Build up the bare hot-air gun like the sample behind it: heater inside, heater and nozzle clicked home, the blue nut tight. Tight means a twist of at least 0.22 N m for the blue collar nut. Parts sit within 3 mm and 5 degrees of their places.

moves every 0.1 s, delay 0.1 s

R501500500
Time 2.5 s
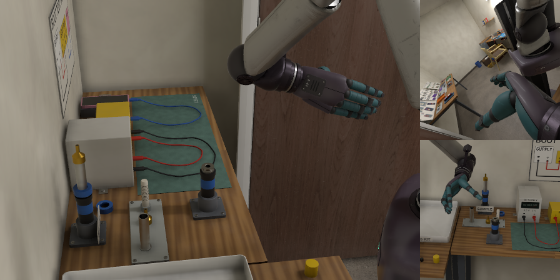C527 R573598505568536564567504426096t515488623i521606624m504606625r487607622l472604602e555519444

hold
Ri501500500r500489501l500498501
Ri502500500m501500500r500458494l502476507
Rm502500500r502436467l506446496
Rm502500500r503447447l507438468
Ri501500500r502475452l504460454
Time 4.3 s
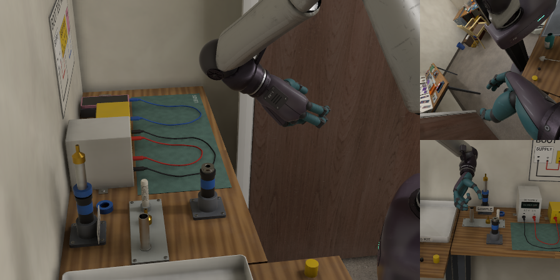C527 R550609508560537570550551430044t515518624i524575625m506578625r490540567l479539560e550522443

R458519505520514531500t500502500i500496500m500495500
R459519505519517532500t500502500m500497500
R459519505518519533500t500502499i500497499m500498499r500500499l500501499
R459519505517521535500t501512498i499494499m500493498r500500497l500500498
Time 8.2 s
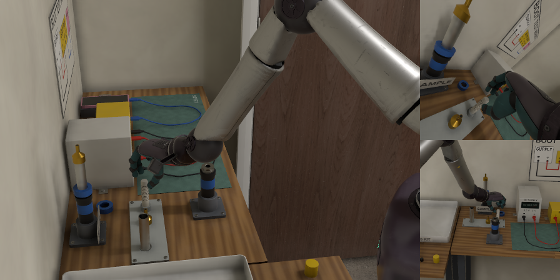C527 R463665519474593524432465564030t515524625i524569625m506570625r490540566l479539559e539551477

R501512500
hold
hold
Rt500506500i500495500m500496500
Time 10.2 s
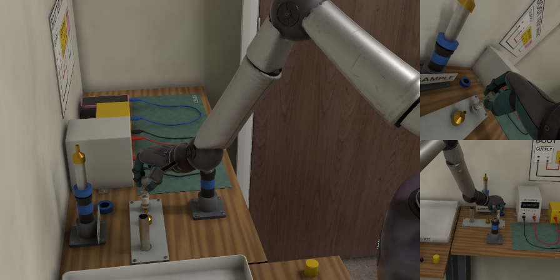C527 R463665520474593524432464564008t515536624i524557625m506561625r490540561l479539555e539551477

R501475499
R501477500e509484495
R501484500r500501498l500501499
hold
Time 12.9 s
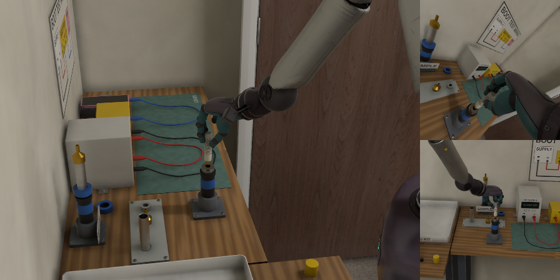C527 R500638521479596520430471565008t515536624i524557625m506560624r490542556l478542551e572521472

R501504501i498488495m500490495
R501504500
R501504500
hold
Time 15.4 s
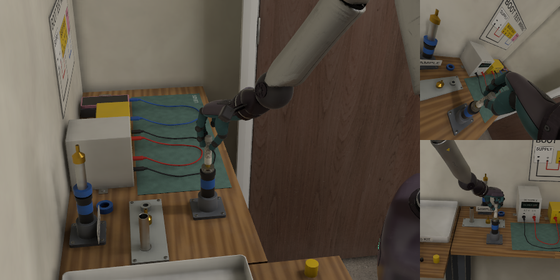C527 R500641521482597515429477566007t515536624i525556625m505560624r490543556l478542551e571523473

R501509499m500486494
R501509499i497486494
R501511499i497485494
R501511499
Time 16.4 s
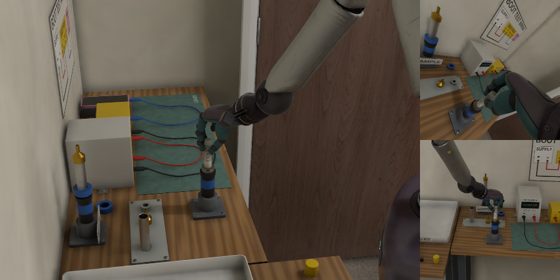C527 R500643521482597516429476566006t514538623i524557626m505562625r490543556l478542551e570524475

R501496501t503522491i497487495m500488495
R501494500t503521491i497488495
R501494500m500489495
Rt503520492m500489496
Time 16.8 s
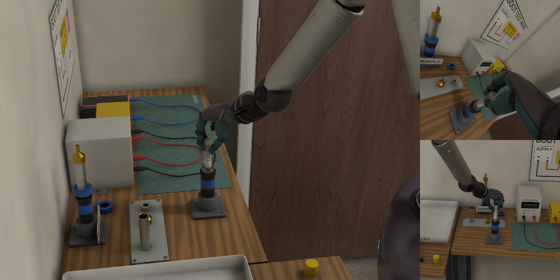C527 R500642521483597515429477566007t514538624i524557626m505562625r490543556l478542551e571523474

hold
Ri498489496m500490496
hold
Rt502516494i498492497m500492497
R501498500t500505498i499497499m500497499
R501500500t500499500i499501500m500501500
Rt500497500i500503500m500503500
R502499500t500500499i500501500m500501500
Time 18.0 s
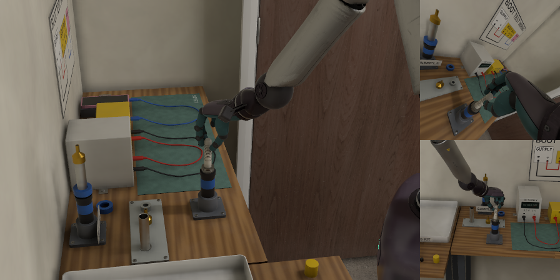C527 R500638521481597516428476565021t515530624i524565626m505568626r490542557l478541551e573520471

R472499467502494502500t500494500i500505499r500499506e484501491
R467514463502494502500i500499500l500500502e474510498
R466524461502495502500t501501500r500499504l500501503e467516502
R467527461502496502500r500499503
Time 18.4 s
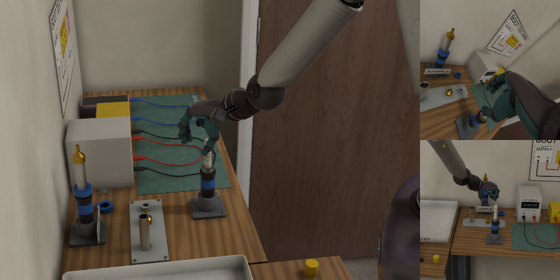C527 R490638510478596516425473560037t514521624i524572625m506572626r490541563l478539556e565523469

R467528461502496502500r500500502l500500503
R467529461502496502500
R467529461502495502500r500500501
R468528462502495502500
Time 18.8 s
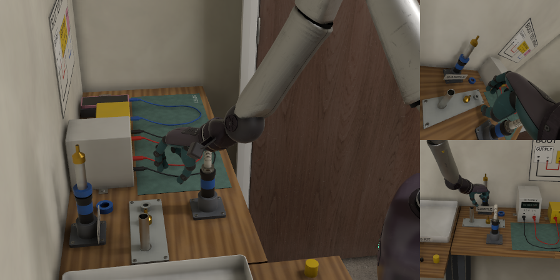C527 R477649496475595517422470555036t515521624i524571625m506572626r490541566l478540559e551531468

R473524468501496502500l501500501
R479518475501497502500
R488510485
R495504493
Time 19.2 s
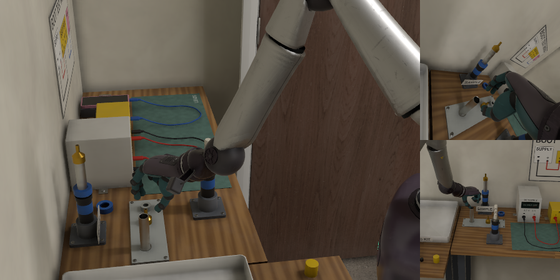C527 R467657486472594518421467551036t515521624i524571625m506572626r490540566l479539560e542538466

hold
R501500500
hold
hold
R501508500
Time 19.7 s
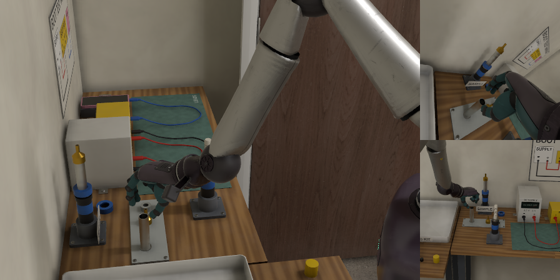C527 R466658484472594518421467551036t515521624i524571625m506572626r490540566l479539560e541538466

R500517500
R500524499
R500525499
R501521500
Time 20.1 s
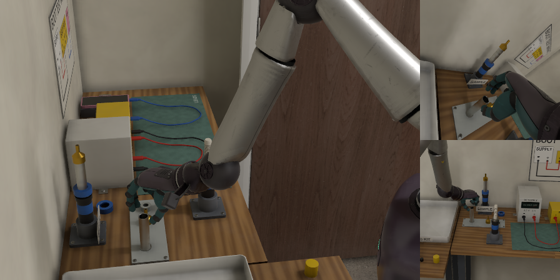C527 R466664484472594518421467551036t515521624i524571625m506572626r490540566l479539560e538544468

R501515500
R501508500
hold
hold
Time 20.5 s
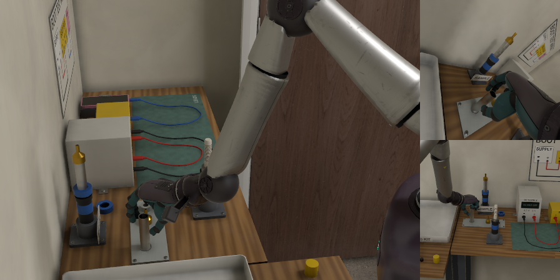C527 R466669484472594518421467551036t515521624i524571625m506572626r490540566l479539560e536548469

Rt500504500i500496500m500494499
hold
Rt500504500i500496500
Rt500503500i500496500m500495500
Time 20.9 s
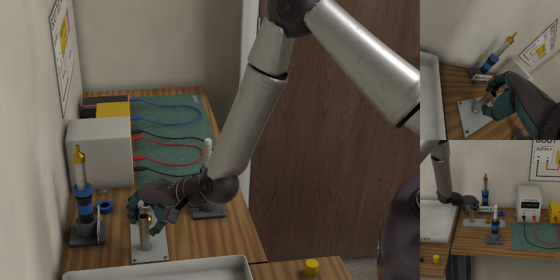C527 R466669484472594518421467551028t515524624i524568625m506567625r490540566l479539560e536548469

Rt500503500i500496500
Rt500503500i500496500m500496500
Rt500503500i500495500m500495500
Rt499503500i500495500
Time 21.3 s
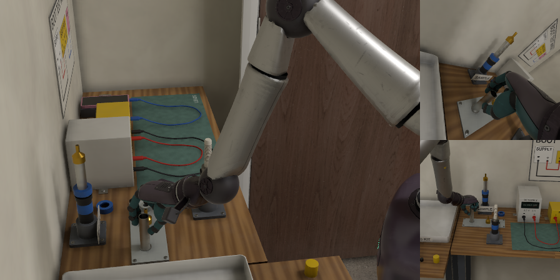C527 R466669484472594518421467551021t516527624i524564625m506563625r490540566l479539560e536548469

Rt499501500i500495500m500498500
Ri500499500
Rt501508498i499497499m500496498r500500499l500500499
Rt502516496i499494498m500493497r500500497l500500497
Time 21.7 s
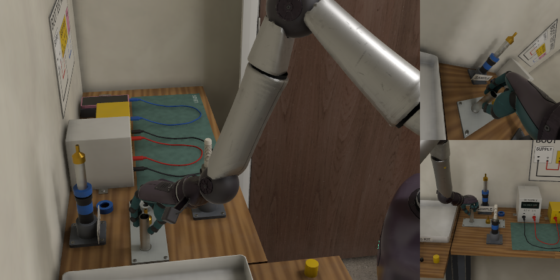C527 R466669484472594518421467551018t515527624i524560626m506561625r490540566l479539560e536548469

Rt502521494i499491497m500491496
R501494500t502519494r500500497
R501487500t502519494i498490496m499489496r500500497l501501498
R501476501l501501498
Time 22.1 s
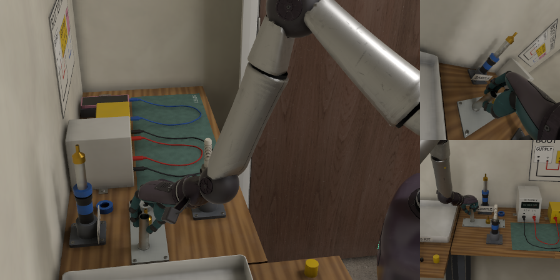C527 R466668484472594518421467551014t516531624i524560625m507560625r490540563l479540557e536546469

R501469500r500500497l501501498e515477494
R501475500m500491496r500500497l500500498
hold
R501496500r500501497l500500498
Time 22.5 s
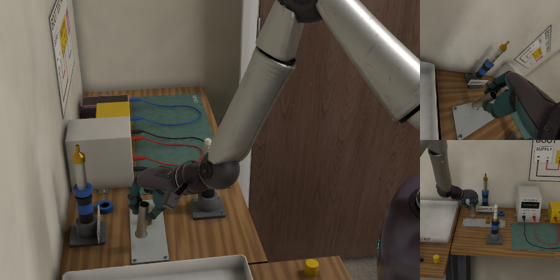C527 R466660484472594518421467551014t516530624i524559625m506558625r490540560l479540554e541540467

hold
hold
R507488507500500499500r500501498l500501498
R513476514499501498500
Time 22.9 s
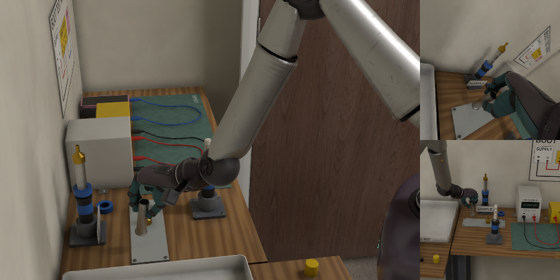C527 R466659484472594518421467551014t516530624i524559625m506558625r490541558l479541552e541539467

R520462523499502498500
R525455527498502497500t501520493r499502499
R527449531498503497500
R528448531498503497500
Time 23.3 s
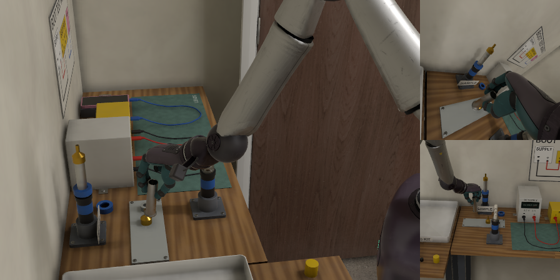C527 R473646492475595517421470553014t516530624i524559625m506558625r490542556l478542551e554527464

R528448531498503497500
R528448531498502497500
R528449532498502496500
R530452534497503496500
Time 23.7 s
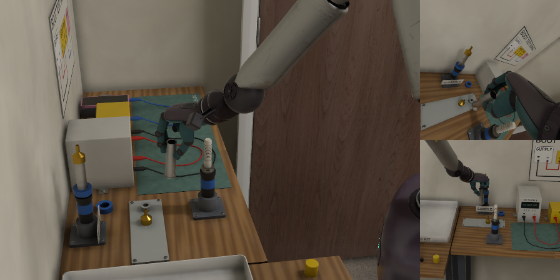C527 R483628503479597516421474556014t516530624i524560625m506558625r490543556l478542551e569516458

R533465537497503496500
R536480540498503496500
R533497537499502497500
R526506529499501498500
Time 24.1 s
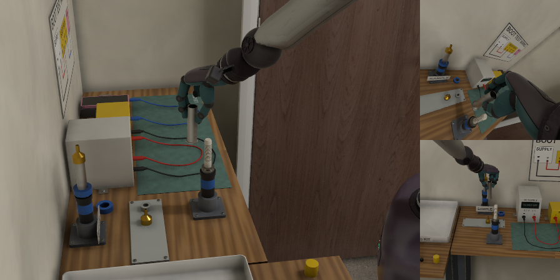C527 R495617516485598513422480560014t516530624i524560625m506558625r490543556l478542551e579512458

R516508516499501499500
R507505507
hold
hold
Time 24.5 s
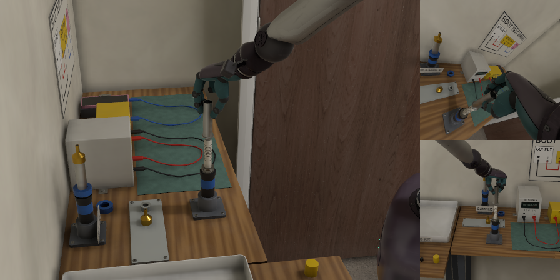C527 R500619522486598512422482560014t516530624i524560625m506558625r490543556l478542551e581514462

R502499500
hold
hold
hold
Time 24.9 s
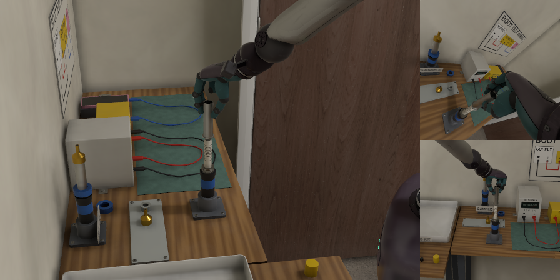C527 R500619522486598513423481561014t516530624i524560625m506558625r490543556l478542551e582514462

R501503500
R501505500
R501507500500500499500
R501506499
R500506499
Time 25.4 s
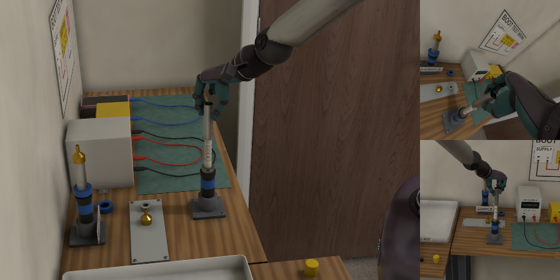C527 R500621522487598513422482560014t516530624i524560625m506558625r490543556l478542551e581514463

R501506500
Rt500520493i498491497m500493497
hold
hold
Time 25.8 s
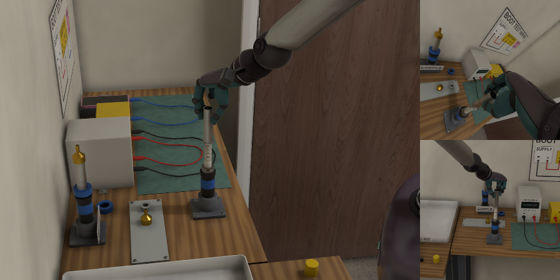C527 R500623522487598512422482561014t516530624i524560625m506559625r490543556l478542551e580515464

R501508499
R501518499
R501527499
R501530500
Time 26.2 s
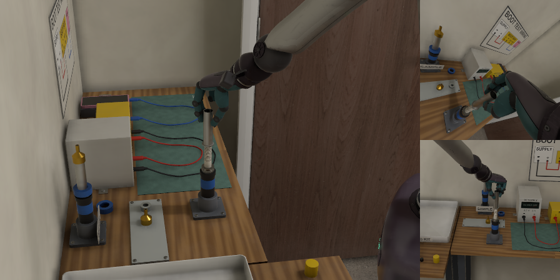C527 R500627522487598513422482561014t515531624i523560625m506559625r490543556l478542551e579517468

R501529499
R502525499
R501519499
R501513500e500509514
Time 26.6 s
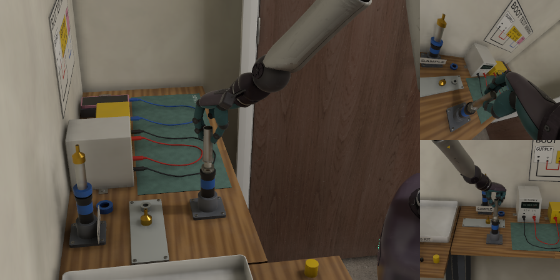C527 R500637522487598512422482561014t515531624i523560625m506559625r490543556l478542551e577522475

Re502506510
R501502500
Rt502519494m499491496
hold
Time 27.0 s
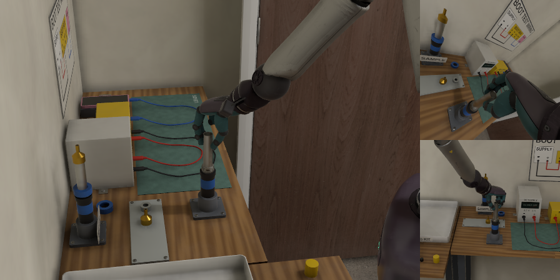C527 R500639522487598513422482560013t515531624i523560625m506559625r490543556l478542551e577523477

hold
Rt501510497i499495498m500496498
Rt500501500i500500501m501500500
Rt500498500i500502500m501502500
Rt500496500i500504500m500504500
Rt500493500i500508499m500509500r500499502l500499501
Rt500493500i500508500m500510500r501496503l501497503
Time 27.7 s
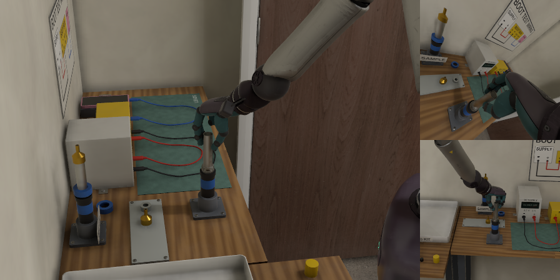C527 R500640522487598512422482561020t514528624i524563625m506562625r490543556l478542551e577523478

Rt500497500i500505500m500506500r500499505l501498505
Rr500499504
R501493500t501492500i500509500m500508500r500502505l500500503
R501482500499499500500r500499505l500501503
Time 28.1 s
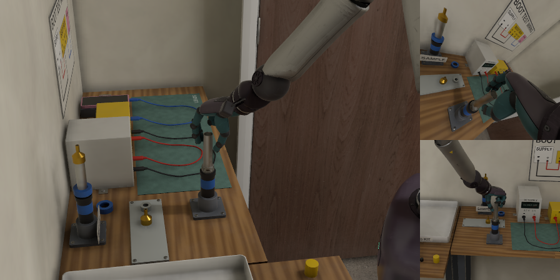C527 R500640522487598512422482561031t514523624i524570625m506570625r490541561l479539555e577523477

R500467499499498499500
R499452499498497498500r500499503l500500502
R488456499498495497500
R472474499497494496500
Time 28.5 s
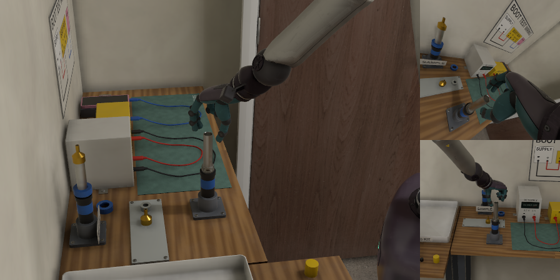C527 R499628522488599511421484559048t515515624i524578625m506578625r490540566l478540558e579516467

R458501499497494495500l501500501
R453523499497495496500
R454535499498496497500
R456540499498496497500
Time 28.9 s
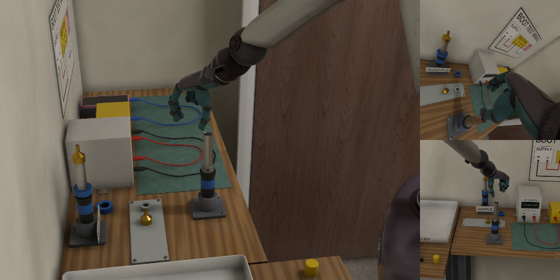C527 R485629522493600506416491554048t515515624i524578625m506578625r490540566l479539559e564522468

R457541498499496497500
R456542498499496498500
R456542498499497498500
R456542498498497498500
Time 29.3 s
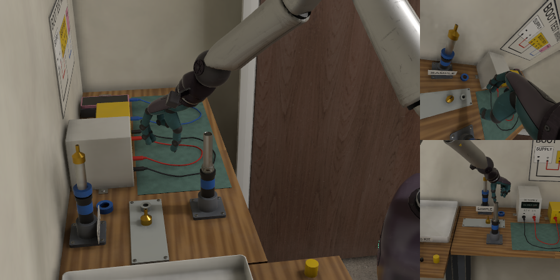C527 R469644522497600503413495550048t515515624i524578625m506578625r490540566l479539559e548536472

R456542498498496498500
R456542498499496498500
R456542499499496498500
R456542498499496498500
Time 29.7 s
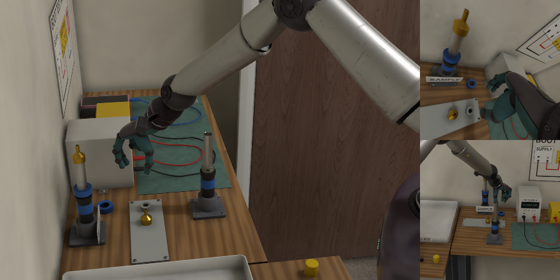C527 R453659522500600501411500546048t515515624i524578625m506578625r490540566l479539559e534554473

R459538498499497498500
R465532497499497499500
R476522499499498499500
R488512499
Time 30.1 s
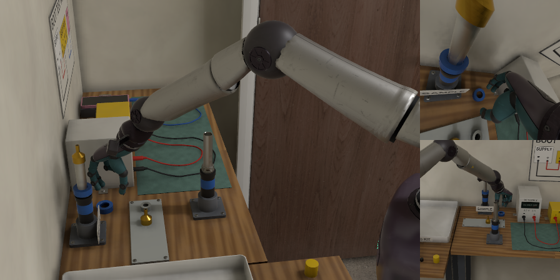C527 R439673521503600499409503542048t515515624i524578625m506578625r490540566l479539559e526573472

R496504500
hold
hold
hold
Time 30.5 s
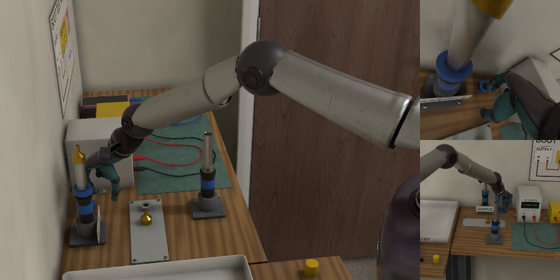C527 R437675521503600498409504542048t515515624i524578625m506578625r490540566l479539559e525576472

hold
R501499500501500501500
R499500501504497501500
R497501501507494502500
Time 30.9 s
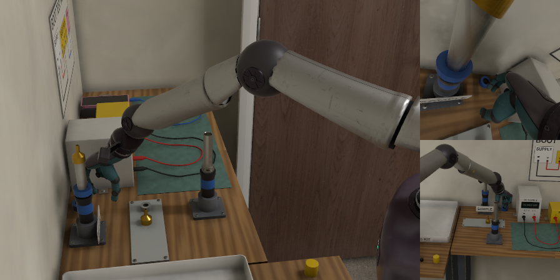C527 R437675521503600499409503542048t515515624i524578625m506578625r490540566l479539559e525575472

R495503501510491502500
R494503502513489503500
R493503502515488504500
R493503502515488504500
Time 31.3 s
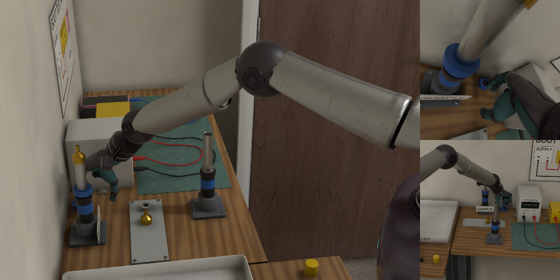C527 R434676522500599512405496531048t515515624i524578625m506578625r490540566l479539559e525576472

R493504502515488504500
R493504503515488504500
R494504503513489504500
R496503502510491503500
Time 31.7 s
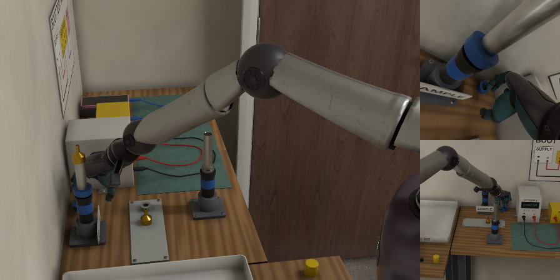C527 R431677524492595530402487515048t515515624i524578625m506578625r490540566l479539559e526578475

R498502501507495502500
hold
hold
R501499500500499500500
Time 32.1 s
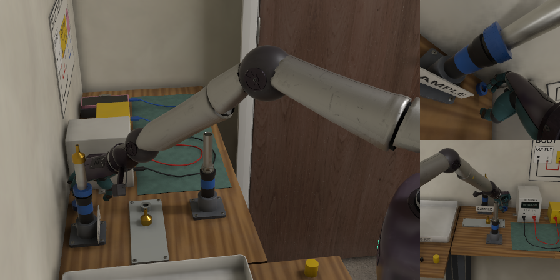C527 R430678525488592537402484508048t515515624i524578625m506578625r490540566l479539559e526579475

hold
hold
hold
R502505499
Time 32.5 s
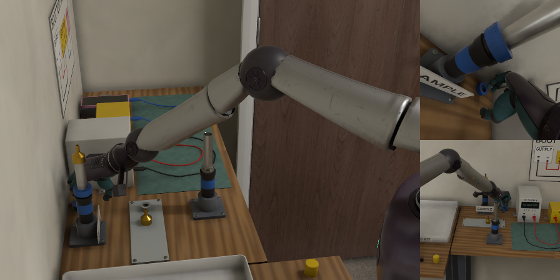C527 R430678525488592537401484507048t515515624i524578625m506578625r490540566l479539559e527579476

R502511499
R502512500
R502509500
R503503500500501500500
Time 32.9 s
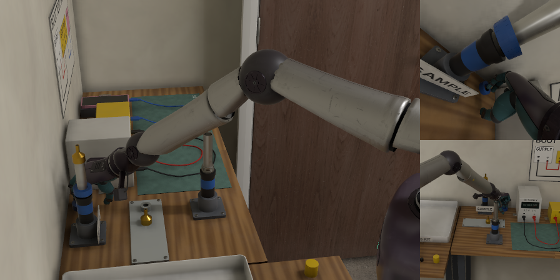C527 R430682525488592537401485507048t515515624i524578625m506578625r490540566l479539559e526582477

R506501498500502499500
R513500496500503498500
R519499494499504497500
R525499492499506495500
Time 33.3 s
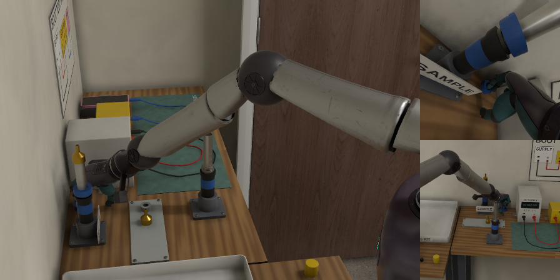C527 R433682524490592537401485509049t515515624i524578625m506579625r490540566l479539559e526579474

R527499491499507495500
R527499492500507495500m500498500
R525498493499506495500
R520498495499505496500
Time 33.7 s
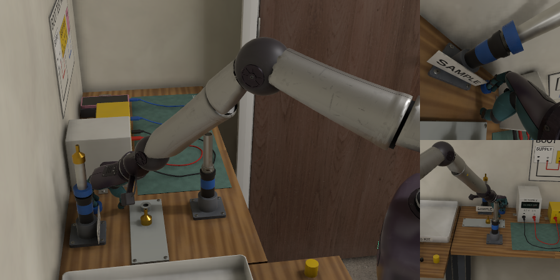C527 R442682521497593537402491517049t515515624i524578625m506579625r490540566l479539559e523571467

R514498497500504497500
R507497499500502498500
R502494499
R499489501
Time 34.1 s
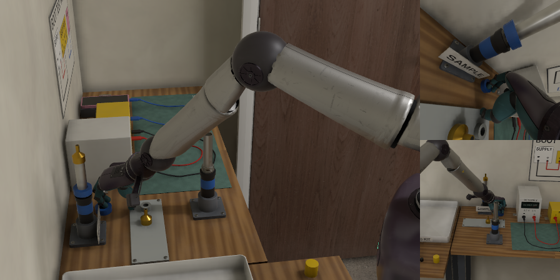C527 R446681519502593536402494521048t515515624i524578625m506578625r490540566l479539559e522569463

R499486501m500501500
R497488501496502500500
R496494501491505501500
R492498502486508501500
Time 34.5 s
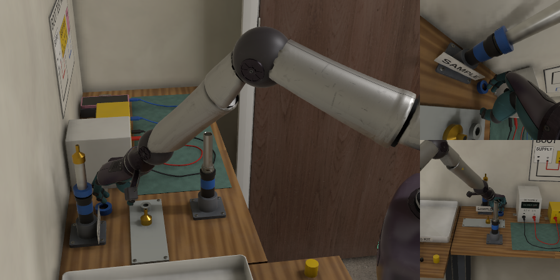C527 R445677519503594534403495522048t515515624i524578625m506578625r490540566l479539559e523567463

R489500502483509501500
R487499502482509501500
R487499503482510502500
R488499503485509502500
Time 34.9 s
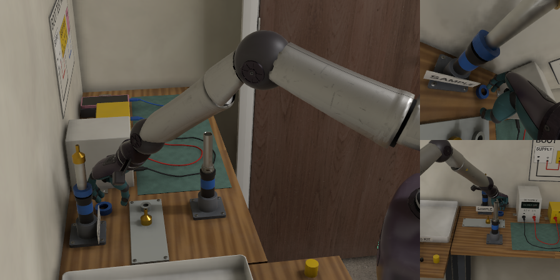C527 R441678520504599514406500534049t515515624i524578625m506579625r490540566l479539559e524572468

R490499502487507502500
R494499501492504501500
hold
hold
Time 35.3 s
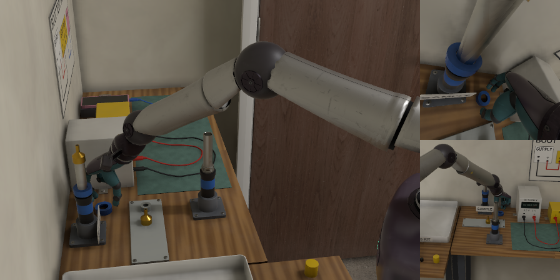C527 R437678520503600499409503541049t515515624i524578625m506579625r490540566l479539559e524577471

R501499500
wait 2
R500505500
R498511501
R499514501
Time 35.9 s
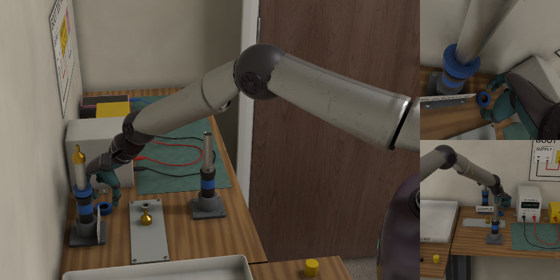C527 R437679520503600499409503541049t515515624i524578625m506579625r490540566l479539559e524579471

R500514500
R501508500
hold
hold
